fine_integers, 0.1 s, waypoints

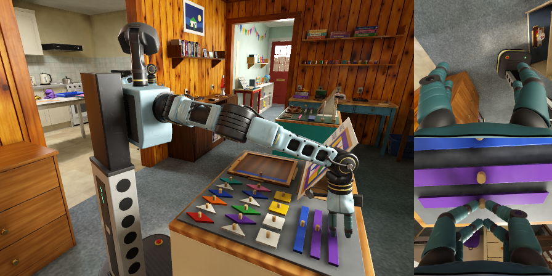R 266 -762 38, 6 -17 -98, 95 31 0, 8, tips 19 -13 130, 19 10 130, -19 7 129, -19 -7 129. L 355 449 261, 0 0 -100, 0 -100 0, 112, tips 19 66 131, 19 -66 131, -19 -66 131, -19 66 131. Base. Camera -389 -890 504, 64 70 -31, 74 -68 0
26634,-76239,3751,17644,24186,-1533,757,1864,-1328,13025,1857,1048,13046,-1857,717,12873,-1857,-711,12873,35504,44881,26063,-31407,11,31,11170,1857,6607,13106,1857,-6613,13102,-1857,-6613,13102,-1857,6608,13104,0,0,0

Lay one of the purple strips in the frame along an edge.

26658,-76245,3861,17719,24190,-1541,0,1864,-528,12725,1857,-129,12554,-1857,69,12578,-1857,-62,12579,35487,44928,26047,-31411,11,17,11170,1857,6607,13106,1857,-6613,13102,-1857,-6613,13101,-1857,6609,13104,22,13,12
